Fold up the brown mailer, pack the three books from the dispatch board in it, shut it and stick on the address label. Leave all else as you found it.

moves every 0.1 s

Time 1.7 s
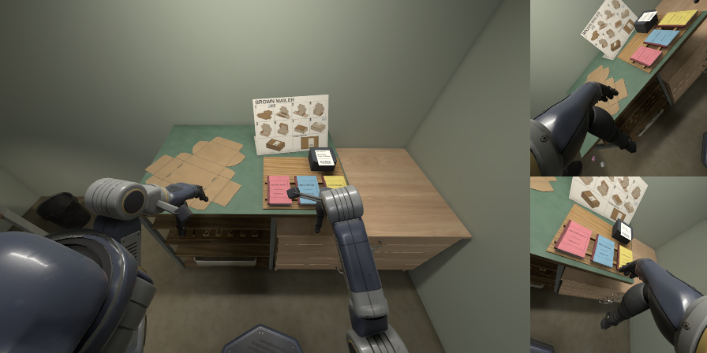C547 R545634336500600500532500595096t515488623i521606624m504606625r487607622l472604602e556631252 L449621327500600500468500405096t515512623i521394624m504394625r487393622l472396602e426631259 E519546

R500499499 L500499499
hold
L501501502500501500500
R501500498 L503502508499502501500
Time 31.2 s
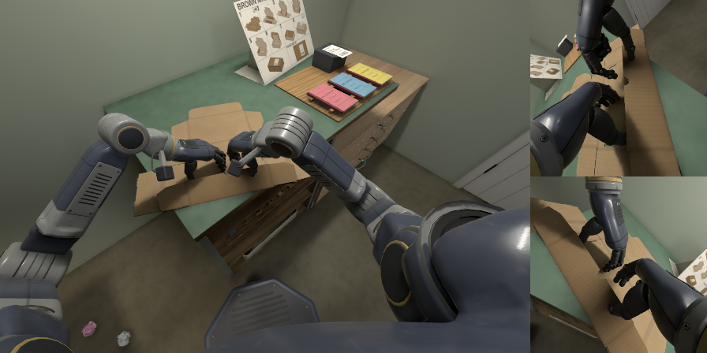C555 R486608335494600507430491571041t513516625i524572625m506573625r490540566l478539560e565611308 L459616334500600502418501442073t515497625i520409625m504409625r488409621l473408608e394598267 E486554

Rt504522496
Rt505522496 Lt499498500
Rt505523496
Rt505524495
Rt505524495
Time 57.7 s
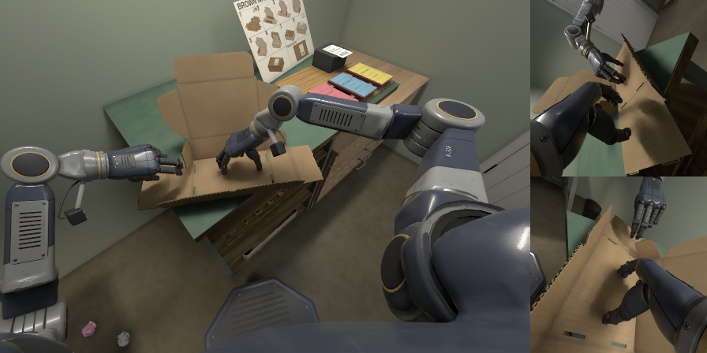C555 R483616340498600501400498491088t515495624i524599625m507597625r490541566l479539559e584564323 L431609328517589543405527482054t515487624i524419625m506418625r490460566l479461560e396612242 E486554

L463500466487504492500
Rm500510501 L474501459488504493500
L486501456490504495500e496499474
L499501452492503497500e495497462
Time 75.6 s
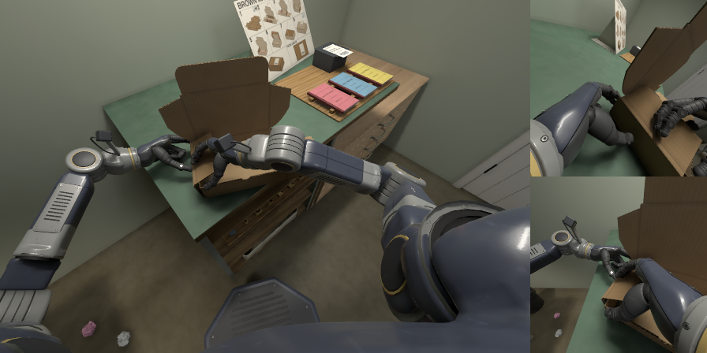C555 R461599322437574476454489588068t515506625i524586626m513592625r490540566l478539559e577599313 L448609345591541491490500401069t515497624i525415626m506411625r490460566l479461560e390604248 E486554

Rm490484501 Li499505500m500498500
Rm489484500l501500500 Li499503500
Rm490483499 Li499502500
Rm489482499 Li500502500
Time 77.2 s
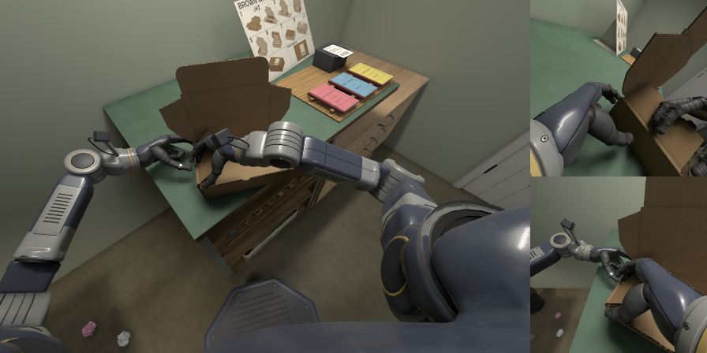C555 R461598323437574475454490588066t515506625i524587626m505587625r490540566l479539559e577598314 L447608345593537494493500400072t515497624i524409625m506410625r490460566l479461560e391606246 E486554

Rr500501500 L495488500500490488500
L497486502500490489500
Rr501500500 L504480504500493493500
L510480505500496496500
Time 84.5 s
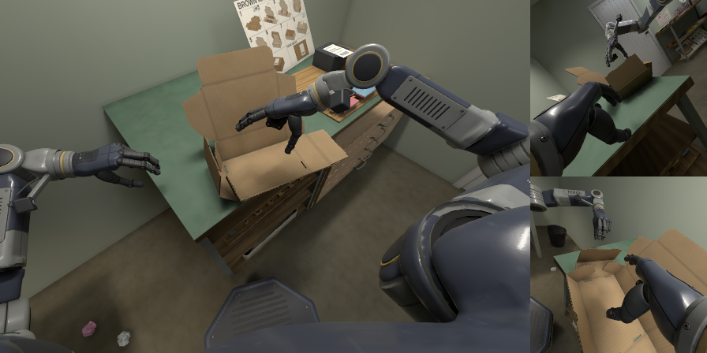C555 R505586335475595483407482534096t511506624i525632608m504639614r490540566l479539559e608561301 L423605324553583517421556474057t515489624i524417625m506417625r490460566l479461560e388603242 E486554

hold
Re497514503
Re492527506
Re491529506
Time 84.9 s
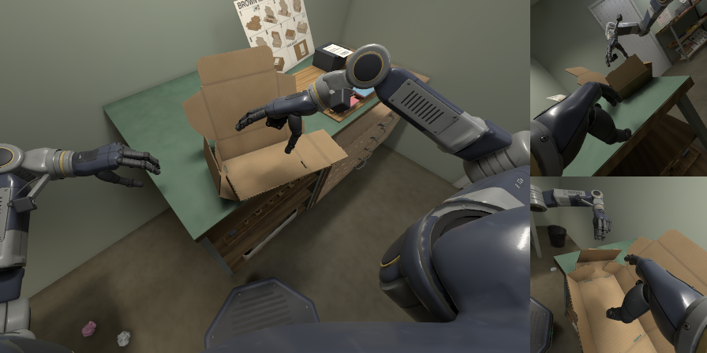C555 R505586335475595483408482534096t511506624i525632608m504639614r490540566l479539559e607567302 L423605324553583516421556474057t515489624i524417625m506417625r490460566l479461560e388603242 E486554

Rt503514500i499489508m501486507e489527506 L499499499
R502500495502505498500t504516500i499456517m502456511e494520501 L490495497500501501500
R504500490504512495500t503513500i499458515m502459509e503503495 L479488495500503502500
R505499487505516494500i499470507m501474503e509488492 L473485493500504502500
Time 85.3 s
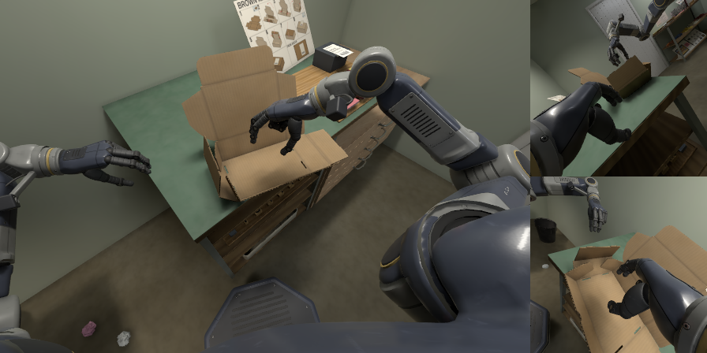C555 R506586333477597487410484541064t515520624i524596624m506602625r490540566l479539559e606574302 L419603323552584515420555476057t515489624i524417625m506417625r490460566l479461560e386600242 E486554

R504498488504516494500i499484501m500489500e511478493 L472484493500505502500
R504500489504516494500i500487500m500488500 L481489496
R504501489504516495500i500488500m500488500
R504503489503516495500i500495500m500488500
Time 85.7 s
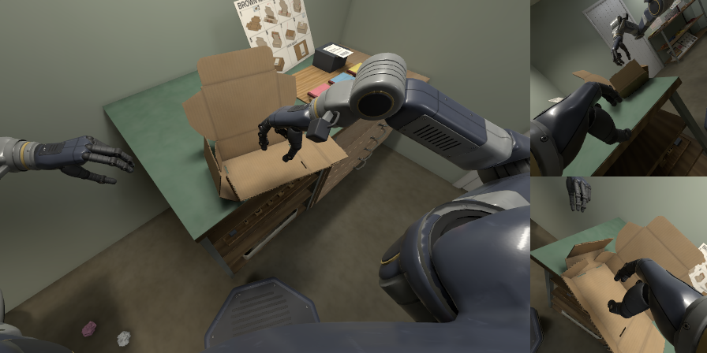C555 R508587329485599499424489563044t515521624i524576625m506584625r490540566l479539559e610565300 L411599321552585513418553479057t515489624i524417625m506417625r490460566l479461560e383595245 E486554

R503504489502517495500i500495500m500488500
R502505490502517496500i500499500m500499500
R501506491502517497500t501511498i500493499m500498499r500500498l500500499
R501507491501517497500t500499500i500500501m500499500r500500501l500500501e488475513
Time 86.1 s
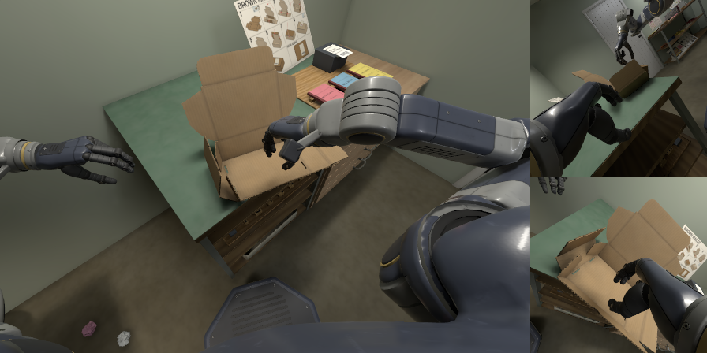C555 R509589325491599505442490581033t515526623i524571625m506578625r490540565l479539559e608556302 L411599321552585513418553479057t515489624i524417625m506417625r490460566l479461560e383595245 E486554

R501509492501517497500t501507499i500496500m500492499r500500499l500500499
R501517494501514498500t499494501i500502500m500496500r500500501l500500501
R500527496501509499500
R500538499500505499500i500502500
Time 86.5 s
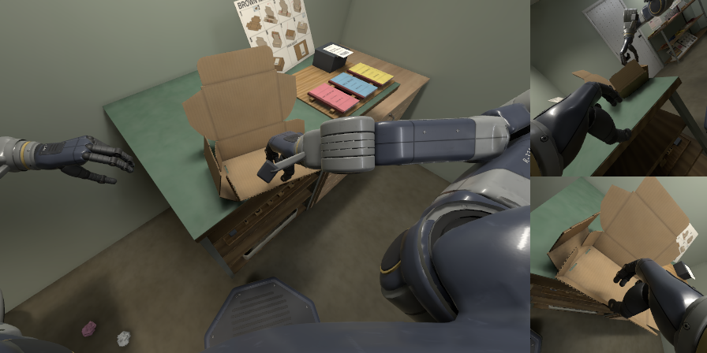C555 R509599323495600508457491590035t515522624i524572625m506573625r490540566l478539560e602551309 L411599322552585513418553479057t515489624i524417625m506417625r490460566l479461560e383595245 E486554

R500545500t500498500e493521508
R500533500e496516504
R500513499e498505501
Re500501500
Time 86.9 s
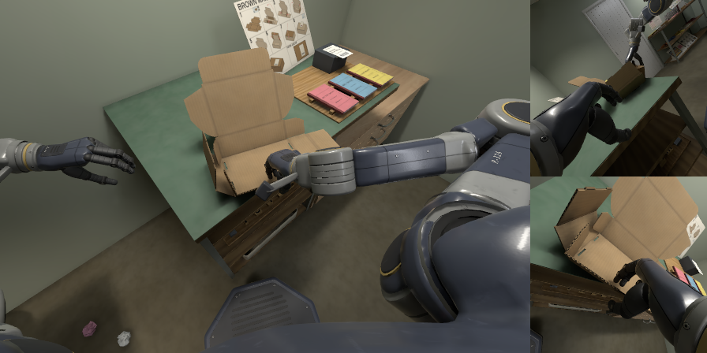C555 R509611324496600507458492590037t515521624i524572625m506573625r490540566l478539560e600557311 L411599321552585513418553479057t515489624i524417625m506417625r490460566l479461560e383595245 E486554

hold
hold
hold
Rt500505500i500495500m500496500
hold
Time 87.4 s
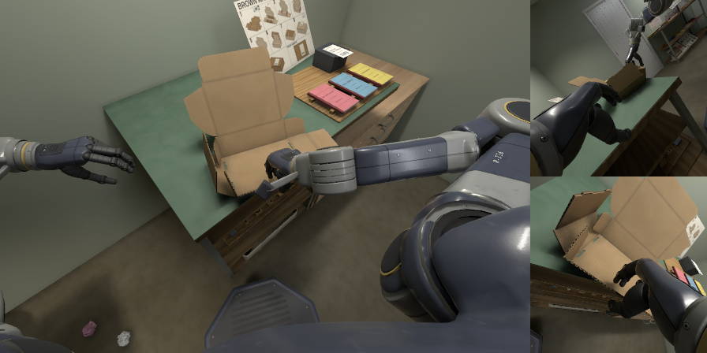C555 R509610324496600508458491590032t515523624i524570625m506571625r490540566l478539560e600557311 L411599321552585513418553479057t515489624i524417625m506417625r490460566l479461560e383595245 E486554

Ri500495500m500496500
Rt500504500i500495500m500496500
Ri500495500m500496500
Rt500504500i500495500m500496500
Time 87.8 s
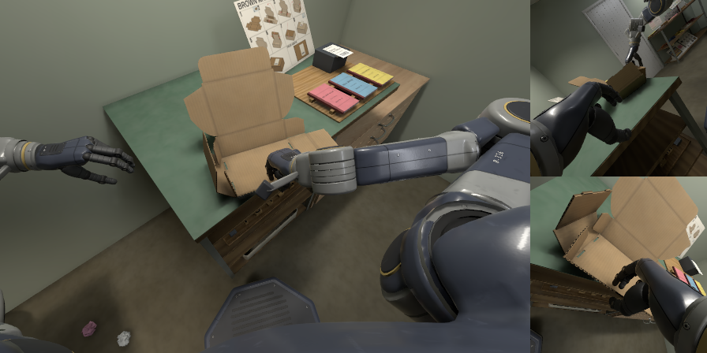C555 R509610324496600508458491590023t515527624i524564625m506566625r490540566l478539560e600557311 L411599321552585513418553479057t515489624i524417625m506417625r490460566l479461560e383595245 E486554

Rt500504500i500495500m500496500
Rt500504500i500495500m500496500
Rt500504500i500495500m500496500
Rt500504500i500495500m500496500
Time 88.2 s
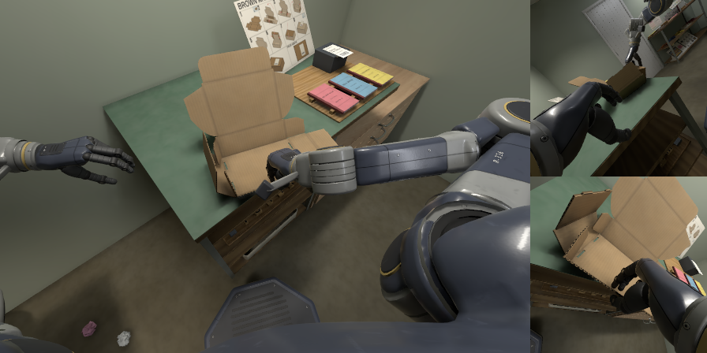C555 R509610324496600508458491590013t515532624i524558625m506562625r490540566l478539560e600557311 L411599321552585513418553479057t515489624i524417625m506417625r490460566l479461560e383595245 E486554

Rt500504500i500495500m500496500
Rt500504500i500495500m500496500
Rt500504500i500499500m500496500
Rt500502500m500496500
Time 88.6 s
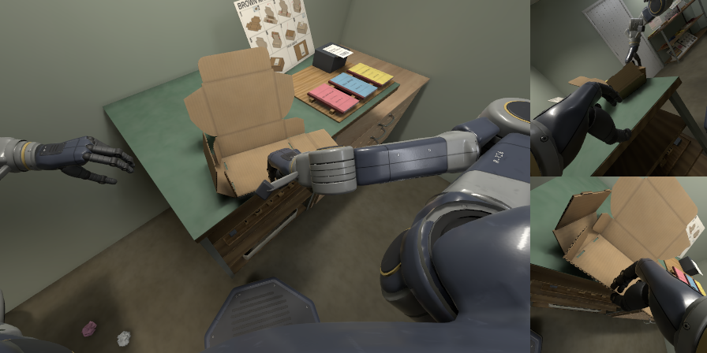C555 R509610324496600508458491590004t515536625i524555626m506556625r490540566l478539560e600557311 L411599321552585513418553479057t515489624i524417625m506417625r490460566l479461560e383595245 E486554

Rt500499500m500496500
Rm500496500
Rt500505499i499496499m500499500
Rt502518494i498491496m500494496r500500498l501500498
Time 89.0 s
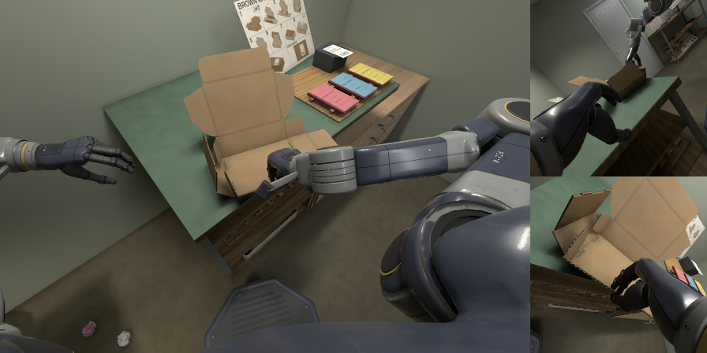C555 R509610324496600508458491590002t515536624i524554626m506553625r490540566l478539560e600557311 L411599321552585513418553479057t515489624i524417625m506417625r490460566l479461560e383595245 E486554

Rt503529488i497486494m499489493r500500497
Rt504531485i496484492m499486491l501500497
Rt503529486i496484493r500500497
Rt504528486r500500497l501500497
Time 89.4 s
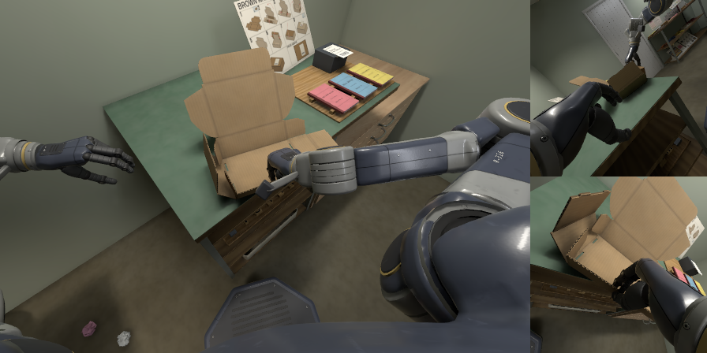C555 R509610324496600508458491590000t515540624i524553625m503552624r490540562l479539556e600557311 L411599321552585513418553479057t515489624i524417625m506417625r490460566l479461560e383595245 E486554

Rr500500497
Rm502488493r500500497l500500498
Rr500500497l500500498
R497501497500500500500
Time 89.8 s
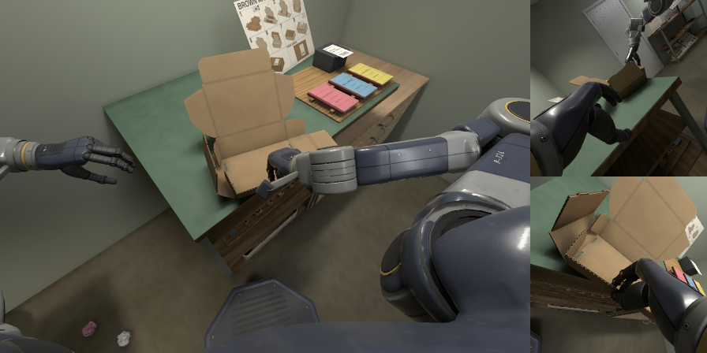C555 R509610324496600508458491590000t516539624i526552625m504552623r490540559l479539553e600557311 L411599321552585513418553479057t515489624i524417625m506417625r490460566l479461560e383595245 E486554

R488501495500502500500t502528486r500501498l500501498
R480500493500503500500
R476500492500504500500
R476500492500504500500i493484492m501488494r500501499l500501499e458501525
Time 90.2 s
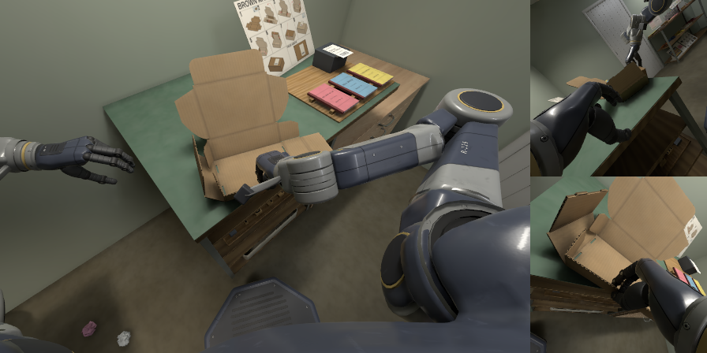C555 R501610321496600509462491592000t516539624i526552625m504552623r490541557l479540552e588558320 L411599322552585513418553479057t515489624i524417625m506417625r490460566l479461560e383595245 E486554

R477500492500504500500e460500522
R478500492499503500500e461500516
R477500492499503500500t502530485m499489494r499501499l500501499
R477499492500504500500
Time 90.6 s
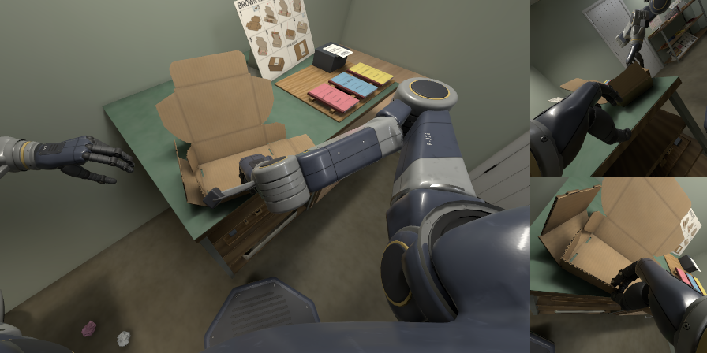C555 R492609319497600508466491594000t516539624i528551624m506552624r490542557l478541551e571558328 L411599321552585513418553479057t515489624i524417625m506417625r490460566l479461560e383595245 E486554

R478499492500504500500
R478499492500503500500
R478499492500503500500
R482499493500503501500e472499502
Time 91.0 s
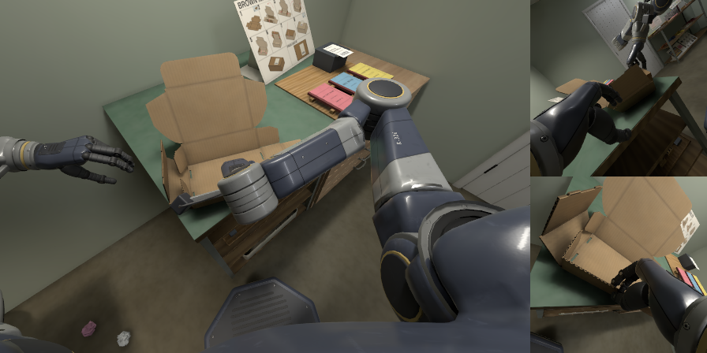C555 R482609315498600508472491596000t516539624i528551624m504552624r490542556l478542551e554559331 L411599321552585513418553479057t515489624i524417625m506417625r490460566l479461560e383595245 E486554

R491499496i492484492m501488493r500501500
hold
R502500500500500500500
Ri498485493m497490495
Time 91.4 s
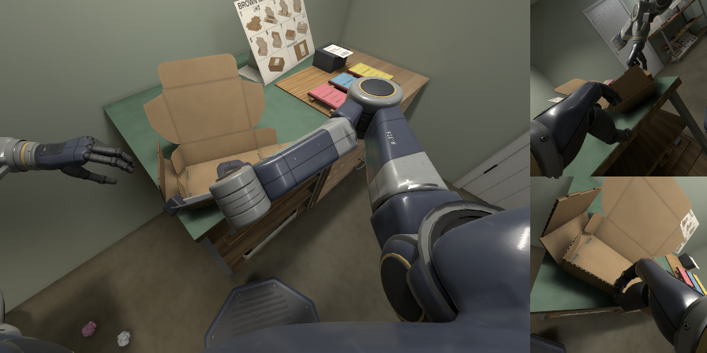C555 R480609314497600509473491596000t515539624i521551624m508552624r490543556l478542551e551559331 L411599321552585513418553479057t515489624i524417625m506417625r490460566l479461560e383595245 E486554

hold
R500500499500502500500
R498500499500506500500t506529486i502486494m500488494e489490500
R497500498500508500500e485485500
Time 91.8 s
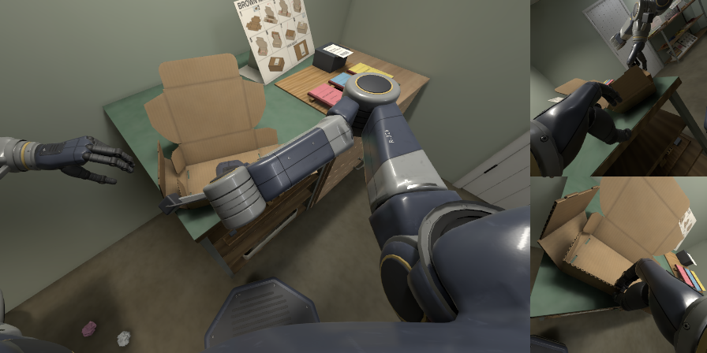C555 R479609314498600509479491597000t513539623i522551625m505553624r490543556l478542551e548557331 L411599321552585513418553479057t515489624i524417625m506417625r490460566l479461560e383595245 E486554

R498500499500505500500
R500500499i496486493m500487493
hold
hold
Rt503519493i496491496m501492496
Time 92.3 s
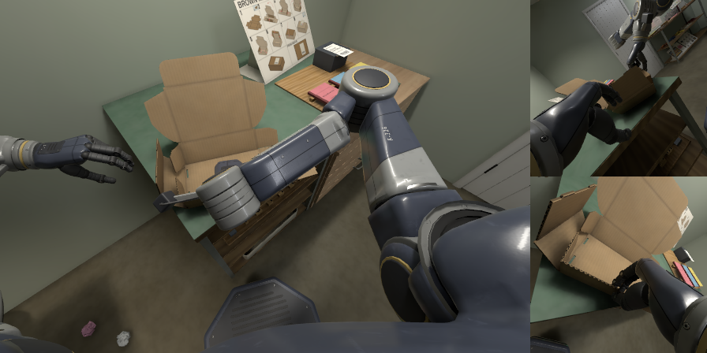C555 R478608314498600509481491598000t514539624i525550624m505552624r490543556l478542551e546554331 L411598321552585513418553479057t515489624i524417625m506417625r490460566l479461560e383594245 E486554

Rt500503499i499499499m500499499
Rt500499500i500501500m500501500
Rt500498500i501503500m499503500
Rt500497499i501504500m500504500
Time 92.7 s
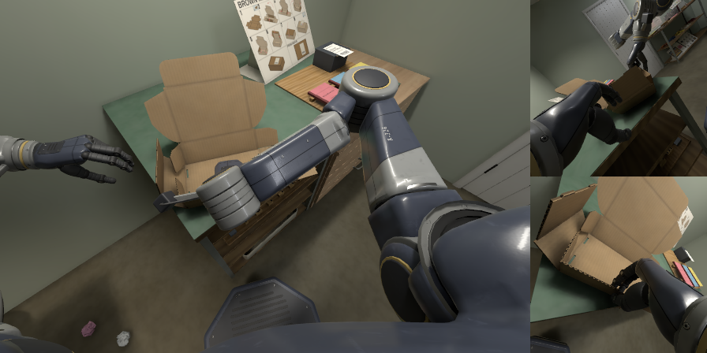C555 R479609314498600509481491598002t514536624i525553625m505555624r490543556l478542551e546554331 L411598321552585513418553479057t515489624i524417625m506417625r490460566l479461560e383594245 E486554

Rt500495499i501508500m500507500r500499501l500499501
Rt501486500i500515501m500514501r500498504l501497503
Rt501480501i500518501m501521501r500499504l500499504
Rt501475501i499523501m501520501r500499507l501498504
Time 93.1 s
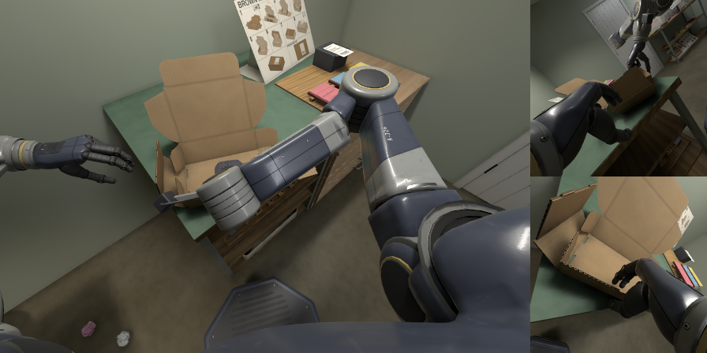C555 R479609314498600509481491598037t515520624i526570626m505573625r490541560l478540554e546554331 L411598321552585513418553479057t515489624i524417625m506417625r490460566l479461560e383594245 E486554

R501500499t501475500i499528500m501526500l501499505
Rt500481500i498525500m501522500r500499505
Rt500487499i499515499r500500502l500500503
Rt500494500r500500501
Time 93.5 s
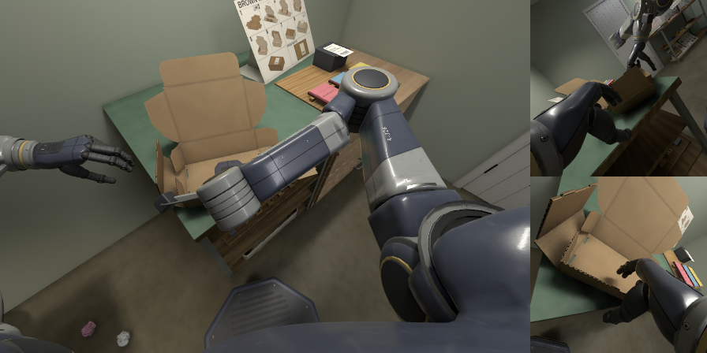C555 R479609314498600509481491598086t515496624i524598625m506598626r490540565l479539559e546555331 L411598321552585513418553479057t515489624i524417625m506417625r490460566l479461560e383594245 E486554

Rl500500501
hold
hold
R502491500e502487499
R503470500500498500500e508461496
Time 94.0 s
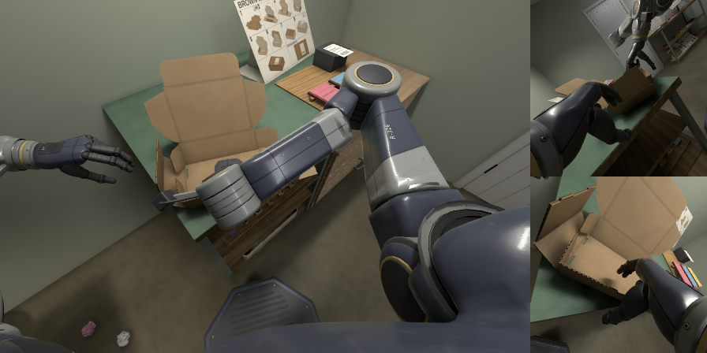C555 R479608314498600509481491598088t515495624i524598625m506598626r490540566l479539559e546553331 L411598321552585513418553479057t515489624i524417625m506417625r490460566l479461560e383594245 E486554

R504457500500495500500e517451493
R504463502500491500500e525466493
R504476505499488500500e529487495
R504489508498485499500e532505498
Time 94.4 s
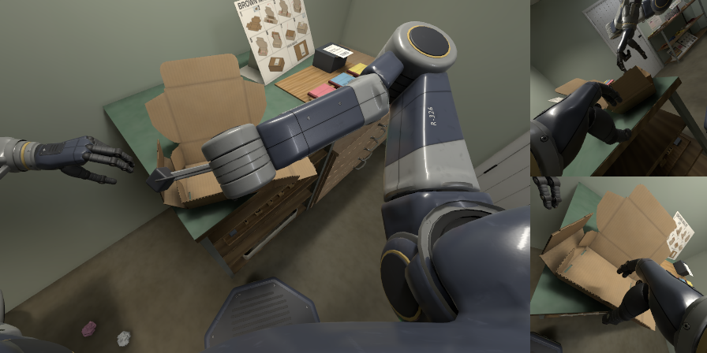C555 R480593316497600508467492594088t515495624i524598625m507598626r490540566l479539559e556539328 L411599321552585513418553479057t515489624i524417625m506417625r490460566l479461560e383595245 E486554

R503497509499482499500e532517499
R503500509499482499500
R503500509499482499500
R503499509499482499500
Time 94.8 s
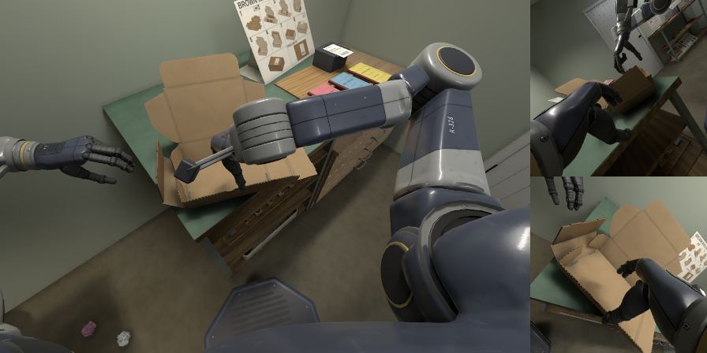C555 R481592320498600505442495581088t515495624i524598625m507598626r490540566l479539559e569545327 L411599321552585513418553479057t515489624i524417625m506417625r490460566l479461560e383595245 E486554

R503499510499482499500
R503500510499482499500
R503500509499482500500e522511492
R503499509499482500500
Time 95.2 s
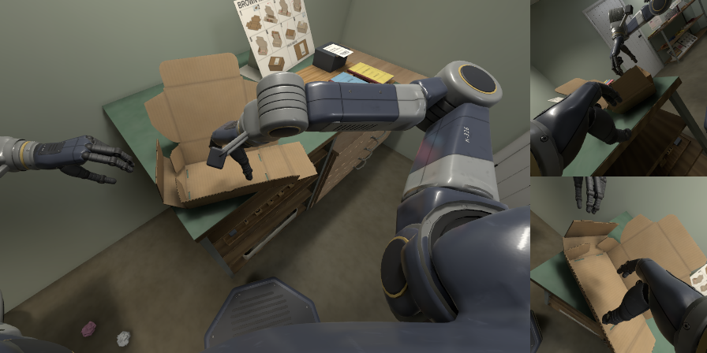C555 R482592325498600503422497562088t515495624i524598625m507598626r490540566l479539559e579550324 L411598321552585513418553479057t515489624i524417625m506417625r490460566l479461560e383594245 E486554

R503499509499482499500
R502501509499481499500
R502503510499481499500
R502506510499482500500
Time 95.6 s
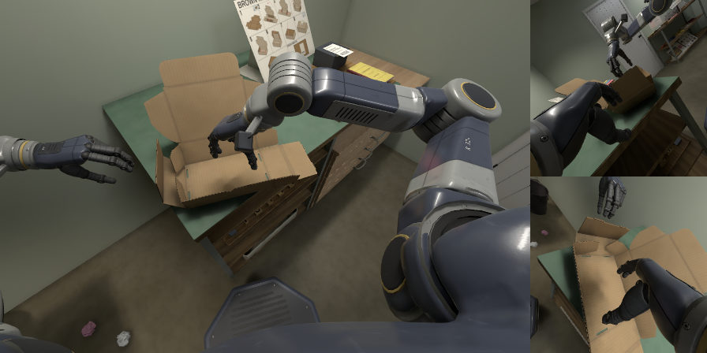C555 R482592329499600501409499541088t515495624i524598625m507598626r490540566l479539559e584556322 L411598321552585513418553479057t515489624i524417625m506417625r490460566l479461560e383594245 E486554

R501510509500482500500e502517499
R501515509500482500500e501516499
R500517509500482500500
R500518510500482500500
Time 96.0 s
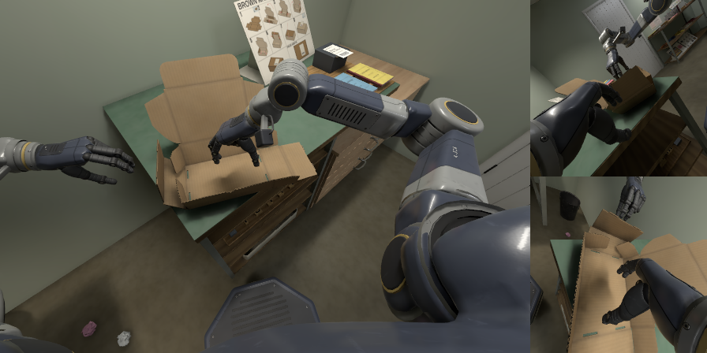C555 R482599333499600500401499515088t515495624i524598625m507598626r490540566l479539559e584564322 L411599321552585513418553479057t515489624i524417625m506417625r490460566l479461560e383595245 E486554

R500518510501481500500
R500518509501481500500
R500515507501485500500
R501508504500492500500
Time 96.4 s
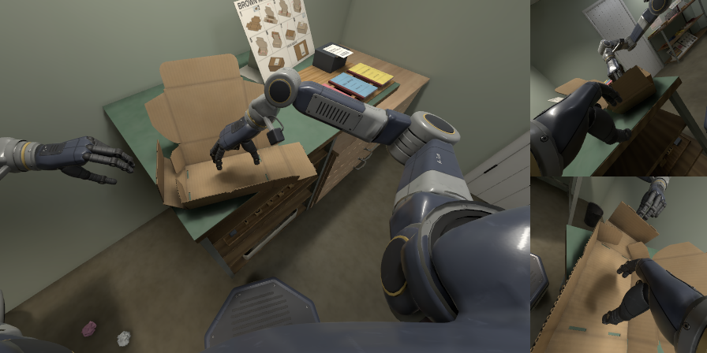C555 R482608337499600500401499488088t515495624i524598625m507598626r490540566l479539559e581572323 L411599321552585513418553479057t515489624i524417625m506417625r490460566l479461560e383595244 E486554

hold
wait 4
R501499500
hold
hold
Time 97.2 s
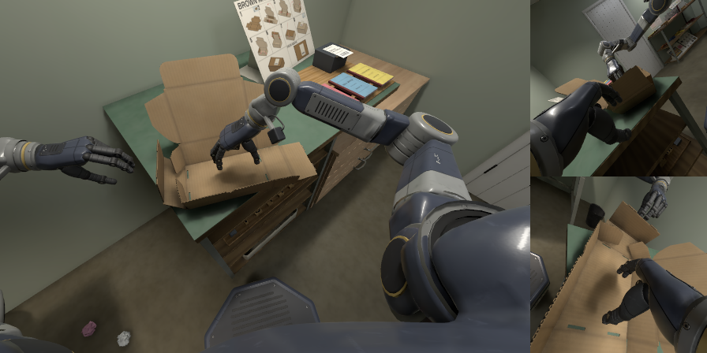C555 R482608338499600500401499487088t515495624i524598625m507598626r490540566l479539559e580573323 L411599321552585513418553479057t515489624i524417625m506417625r490460566l479461560e383595245 E486554

R496512498501497500500 L512503498501499495500
R492524497501494500500e491510502 L523507496503498489500
R494523498500495500500 L526508496504497487500
R498516499 L524507497503497488500
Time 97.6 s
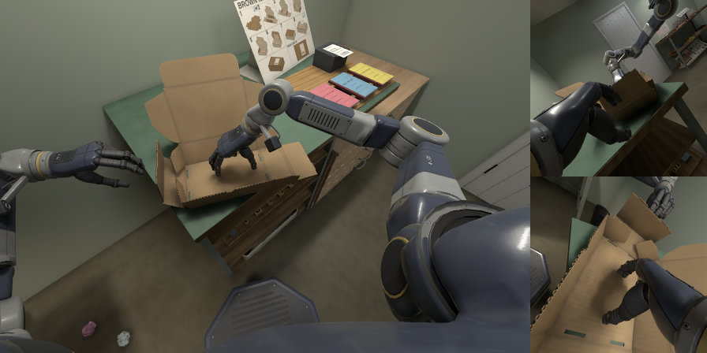C555 R480614337500600500402500482088t515495624i524598625m507598626r490540566l479539559e578576323 L417601321560578516424562479057t515489624i524417625m506417625r490460566l479461560e388603241 E486554

R500513499 L516504497502498492500
R502513499 L508501498
R502514499 L509500502501500498500
Rm500502501 L516500506501501497500e503503503
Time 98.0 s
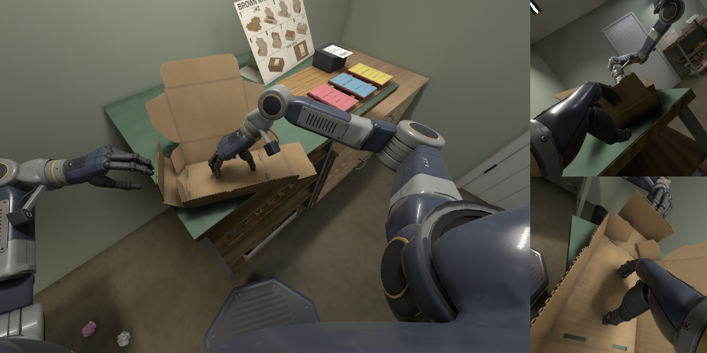C555 R478617338498600501402498481089t514493624i524598625m506596624r490540566l479539559e577578324 L424602321567571520432570480057t515489624i524417625m506417625r490460566l479461560e392609241 E486554

Rm500503501 L524496509
R504513500t501503500m500504501 L528492509499500500500
Rt501503501m500505502 L530492510
Rt501504501 L529495512500499501500
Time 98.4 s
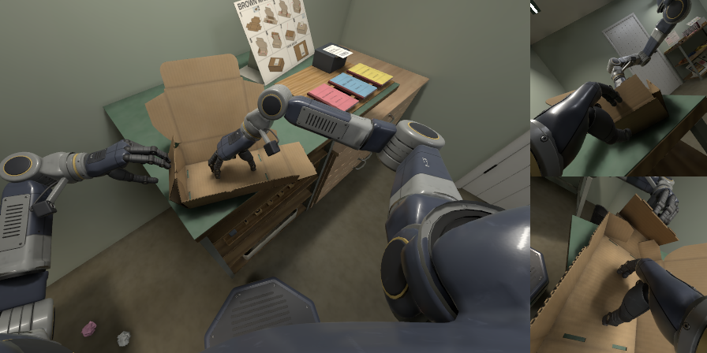C555 R478617338498600501402499481089t514493624i524598625m506597624r490540566l479539559e577577324 L435600325568570519433571480057t515489624i524417625m506417625r490460566l479461560e394610244 E486554

Rm500505502 L527499513501500500500e504502509
L524502512e503501508
Rm500505502 L518505509499500503500
Rt502504501m500506502 L512506506498499507500
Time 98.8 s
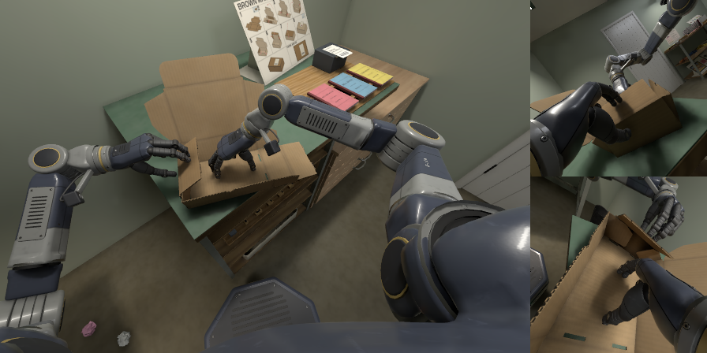C555 R479616338498600501402498481089t515494624i524598625m506597625r490540566l479539559e577577324 L445600329568571520432571480057t515489624i524417625m506417625r490460566l479461560e395610247 E486554

L506504503498499506500
hold
Rm500506501
Rm500507501
R502512499
R502504499
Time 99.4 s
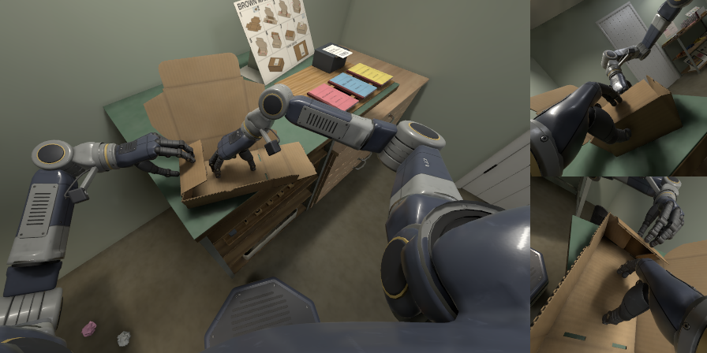C555 R479616338498600501402498481088t515495624i524598625m507598625r490540566l479539559e577578324 L446601330563575519428566478057t515489624i524417625m506417625r490460566l479461560e394609248 E486554

R502496499
R500495499t501502500 Lm500500501
Rt500499499m500500499
Rt499497499m500496499
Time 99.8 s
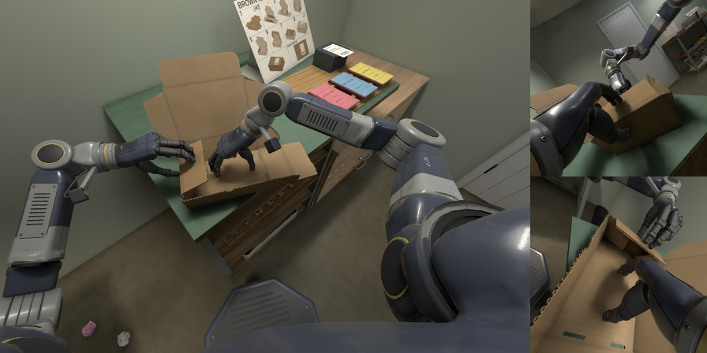C555 R479615337499600500402499481088t516498625i524598625m506604626r490540566l479539559e577577323 L447601330563575519428566478057t515489624i524417625m506416626r490460566l479461560e394609247 E486554

Rm500495499
R502496499t499504500i500495500m500498500 Lm500501500
R502483498499503501500t499506500i500494500m500491500e503490501
R502470495497507502500i500494500m500488500e506485501 Lm500502500
